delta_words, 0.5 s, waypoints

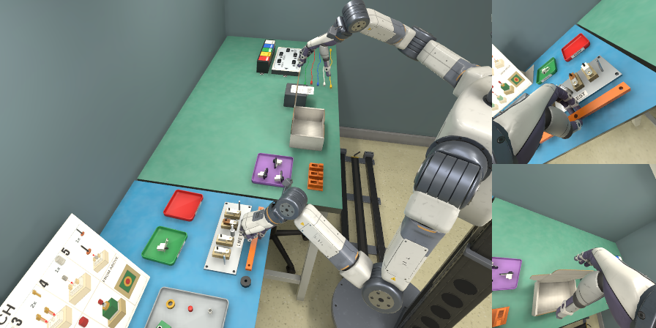R 246 512 1074, 0 100 0, -76 0 66, 96, tips 15 -12 123, 21 106 124, 4 106 125, -13 107 122, -28 104 102. L 32 857 603, 3 100 1, 98 -2 -18, 13, tips 15 -32 124, 24 -60 126, 6 -60 126, -11 -42 56, -22 -42 51. Camera 886, 0 67 74, 100 0 0

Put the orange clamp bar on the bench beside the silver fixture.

R right 0 L down 13 open 8t500505500i500496500m500496500r500500500l501502501
